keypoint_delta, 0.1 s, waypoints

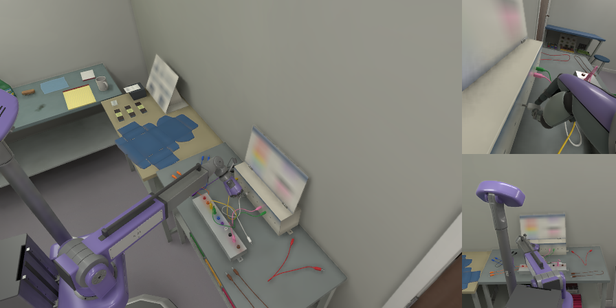R 30 1314 1037, 43 89 19, 39 0 -92, 0, tips 13 38 122, 16 59 122, 7 33 70, -8 29 64, -17 31 56. Base. Camera 1392, -2 70 71, 100 3 0

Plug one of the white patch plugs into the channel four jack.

R505501512504500494503500484t508531483i506468485m500499501r500499499l500500500 B500500500
